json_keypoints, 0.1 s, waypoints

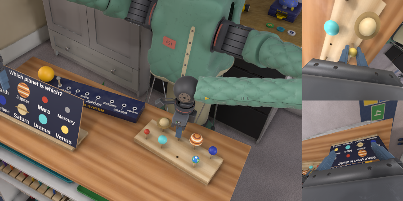R 816 -350 304, 0 0 -100, 0 -100 0, 110. L 521 180 71, 0 0 -100, -99 -13 0, 23. Camera 1276 412 985, -65 -31 -70, -47 88 5
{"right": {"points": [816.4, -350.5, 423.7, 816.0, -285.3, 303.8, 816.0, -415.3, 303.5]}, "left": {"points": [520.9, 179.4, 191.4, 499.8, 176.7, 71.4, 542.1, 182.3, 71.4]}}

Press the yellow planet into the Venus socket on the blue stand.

{"right": {"points": [816.2, -350.6, 423.6, 816.0, -285.4, 303.7, 816.0, -415.4, 303.5]}, "left": {"points": [521.3, 154.7, 253.3, 510.8, 153.5, 133.3, 530.6, 156.1, 133.2]}}
